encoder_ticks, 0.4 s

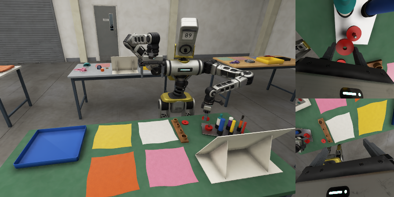R joints -17 137 36 92 -45 97 -153, 389 -299 434, 0 0 -100, 0 -100 0, 110. L joints 88 37 -106 119 80 -76 142, 351 115 87, 0 0 -100, 85 -52 -1, 54. Torso joints 479. Base. Camera 1303 -429 738, -89 10 -44, 11 99 1
1856,3604,2458,3099,1537,3152,312,110,3051,2473,842,3401,2964,1182,3660,54,479,0,0,2048

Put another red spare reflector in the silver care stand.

1857,3604,2458,3099,1537,3152,311,110,3046,2485,858,3327,2979,1181,3693,44,479,0,0,2048
